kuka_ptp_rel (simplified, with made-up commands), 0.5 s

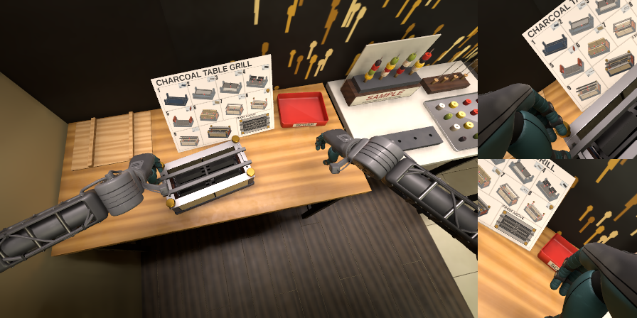R joints 31 61 -49 115 38 -58 41, 519 -264 193, 0 0 -100, 98 18 0, 36, tips 15 21 125, 24 72 125, 7 72 125, -10 41 66. L joints 28 65 -57 128 19 -73 77, 447 257 179, 2 -1 -100, -98 -21 -2, 20, tips 15 -29 125, 24 -64 126, 6 -64 125, -10 -40 66. Torso joints 724. Base. Head 1 66. Camera 219 1 825, 40 0 -91, 1 -100 0

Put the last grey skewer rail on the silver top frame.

R: PTP_REL {A1 0.00, A2 0.07, A3 0.02, A4 0.01, A5 0.05, A6 0.01, A7 -0.04}
R: GRIP(36.0)
L: PTP_REL {A1 -2.93, A2 18.72, A3 2.46, A4 -1.14, A5 11.39, A6 21.86, A7 -10.18}
